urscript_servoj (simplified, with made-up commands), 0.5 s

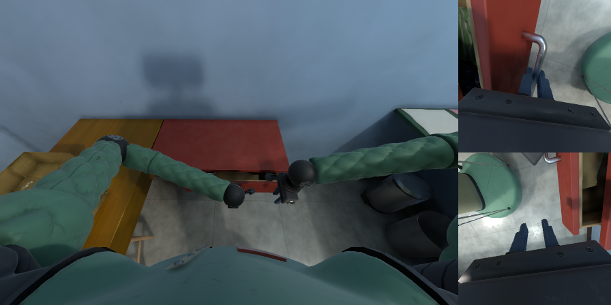R joints 85 62 -125 144 55 -61 0, 390 -209 792, 0 16 -99, 100 -1 -1, 29. L joints 61 26 -113 126 25 -88 21, 450 -20 671, 39 0 -92, -92 1 -39, 12. Torso joints 683. Base. Head 0 52. Camera 134 -3 1435, 62 0 -79, 0 -100 0
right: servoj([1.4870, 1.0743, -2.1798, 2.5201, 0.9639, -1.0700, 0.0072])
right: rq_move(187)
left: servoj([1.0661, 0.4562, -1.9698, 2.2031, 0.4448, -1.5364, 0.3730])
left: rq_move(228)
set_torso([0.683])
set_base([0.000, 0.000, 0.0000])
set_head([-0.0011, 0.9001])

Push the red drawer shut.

right: servoj([1.4880, 1.0749, -2.1793, 2.5211, 0.9650, -1.0706, 0.0067])
left: servoj([1.0945, 0.4624, -1.9657, 2.1611, 0.4212, -1.4938, 0.3447])
left: rq_move(255)
set_base([0.000, 0.000, 0.0003])
set_head([0.0011, 0.8990])
